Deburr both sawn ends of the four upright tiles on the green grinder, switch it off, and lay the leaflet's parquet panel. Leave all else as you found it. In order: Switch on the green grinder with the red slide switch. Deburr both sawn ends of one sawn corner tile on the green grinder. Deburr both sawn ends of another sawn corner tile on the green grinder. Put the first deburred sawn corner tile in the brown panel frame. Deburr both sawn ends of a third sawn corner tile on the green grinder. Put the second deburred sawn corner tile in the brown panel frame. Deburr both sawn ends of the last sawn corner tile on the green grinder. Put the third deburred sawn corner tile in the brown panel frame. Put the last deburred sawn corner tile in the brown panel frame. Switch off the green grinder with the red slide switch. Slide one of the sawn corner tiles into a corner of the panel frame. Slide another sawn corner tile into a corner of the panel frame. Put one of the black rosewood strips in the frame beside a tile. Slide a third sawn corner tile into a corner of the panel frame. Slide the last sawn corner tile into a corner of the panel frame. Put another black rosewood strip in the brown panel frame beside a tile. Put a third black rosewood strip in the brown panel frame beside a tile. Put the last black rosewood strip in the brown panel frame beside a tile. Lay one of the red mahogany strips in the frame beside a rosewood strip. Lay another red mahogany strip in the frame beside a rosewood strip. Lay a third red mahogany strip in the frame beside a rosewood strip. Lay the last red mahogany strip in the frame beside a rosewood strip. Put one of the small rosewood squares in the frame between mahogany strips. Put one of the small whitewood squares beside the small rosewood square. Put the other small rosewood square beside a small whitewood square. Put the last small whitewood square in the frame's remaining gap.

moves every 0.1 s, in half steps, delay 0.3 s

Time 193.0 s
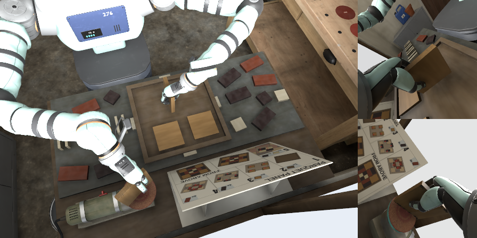C565 R479664278517597480565474428009t512528604i521548606m506550605e384637322 L498691358495600499594505534009t513472604i520451605m506450605e564639423

R497496503t505518494
hold
hold
Rm499493497
R497502503496500498500
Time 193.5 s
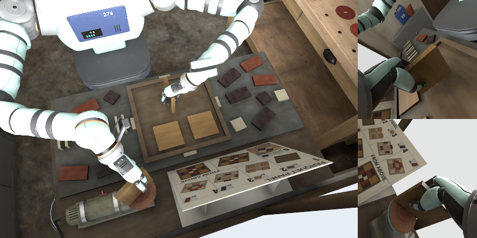C565 R479664278518596480564474428009t513527604i521548606m506550605e384637322 L498691358495600499594505534009t513472604i520451605m506450605e564639423

R497508503493500495500
R499510501492500494500
R499510501492500494500
R497506503
R497502503t502519494m500494498
